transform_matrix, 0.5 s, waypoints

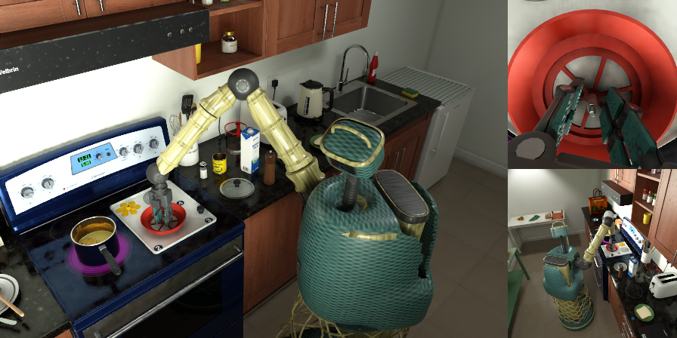R 679 -382 31, 0 0 -100, -89 45 0, 34. Base. Camera 581 1020 1224, -16 -81 -57, -98 18 2
matrix: -0.451 -0.892 0.000 0.679 -0.892 0.451 0.002 -0.382 -0.002 0.001 -1.000 0.031; gripper: 0.034
base: 0.000 0.000 0.000

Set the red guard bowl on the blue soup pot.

matrix: -0.459 -0.888 0.000 0.679 -0.888 0.459 0.002 -0.382 -0.002 0.001 -1.000 0.031; gripper: 0.000
